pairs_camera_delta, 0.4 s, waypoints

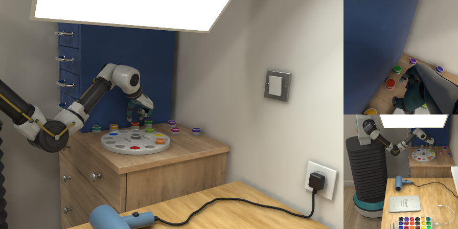R -139 13 1295, -31 81 51, 76 -11 64, 24, tips 15 20 124, 15 74 125, 6 43 74, -10 40 66, -21 39 59. Base. Camera 377, 5 -97 -23

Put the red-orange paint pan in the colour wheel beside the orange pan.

position x=-5 y=+0 z=+37 rotation rx=-0.6 ry=-4.6 rz=-2.2 grip=+1 thumb thumb_x=+0 thumb_y=+0 thumb_z=+0 index index_x=+0 index_y=+0 index_z=+0 middle middle_x=+0 middle_y=+0 middle_z=+0 ring ring_x=+0 ring_y=+0 ring_z=-1 little little_x=+0 little_y=+0 little_z=+0 | base forward=+0 left=+0 turn_left=+0.0
